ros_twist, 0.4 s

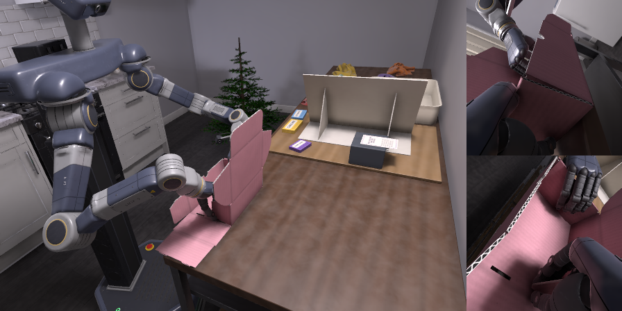R 453 -239 20, 17 -8 -98, 43 91 0, 3, tips 16 34 124, 21 52 125, 4 53 123, -13 52 121, -27 54 109. L 513 -48 22, 36 -46 -81, 28 88 -38, 13, tips 13 -34 124, 20 -60 123, 4 -64 123, -13 -67 122, -28 -78 109. Base. Camera 640 -878 587, -16 86 -49, 99 14 -8

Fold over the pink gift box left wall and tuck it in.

right_twist: {linear: {x: 0.001, y: -0.007, z: 0.102}, angular: {x: -0.04, y: -0.09, z: 0.02}}
right_gripper: {position: 0.036}
right_thumb: {thumb_x: 0.000, thumb_y: -0.032, thumb_z: 0.000}
right_index: {index_x: -0.002, index_y: 0.042, index_z: 0.000}
right_middle: {middle_x: 0.000, middle_y: 0.040, middle_z: 0.005}
right_ring: {ring_x: 0.000, ring_y: 0.042, ring_z: 0.002}
right_little: {little_x: -0.002, little_y: 0.041, little_z: 0.001}
left_twist: {linear: {x: -0.001, y: -0.010, z: 0.019}, angular: {x: 0.37, y: 0.19, z: -0.03}}
left_gripper: {position: 0.050}
left_thumb: {thumb_x: 0.003, thumb_y: 0.047, thumb_z: 0.002}
left_index: {index_x: 0.003, index_y: -0.059, index_z: 0.006}
left_middle: {middle_x: 0.000, middle_y: -0.031, middle_z: 0.005}
left_ring: {ring_x: 0.000, ring_y: -0.023, ring_z: -0.002}
left_little: {little_x: 0.001, little_y: -0.015, little_z: 0.000}
cmd_vel: {linear: {x: 0.000, y: 0.000}, angular: {z: 0.000}}
